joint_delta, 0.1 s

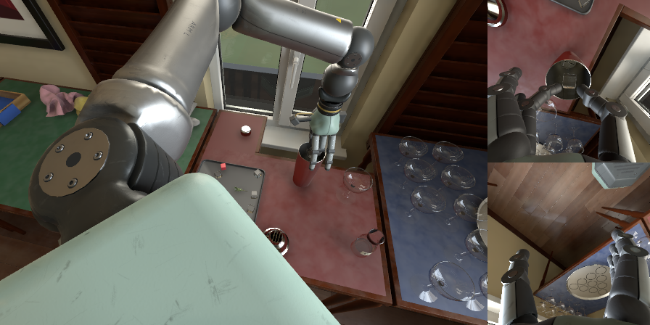R joints -10 123 -1 102 -70 29 20, 424 -541 1082, 0 0 -100, 0 100 0, 126, tips 0 -75 145, 23 74 147, 0 74 147, -23 74 147. L joints 105 43 -118 94 -72 10 13, 559 288 942, 0 0 -100, 59 81 0, 23, tips 0 22 145, 23 -78 144, 0 -19 146, -23 -81 145. Torso joints 761. Base. Head 52 53. Camera 100 57 1479, 37 47 -80, 79 -62 0

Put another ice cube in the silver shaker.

L505500502501494504500507t500505500i500495498m500494500r500497498 B500500500
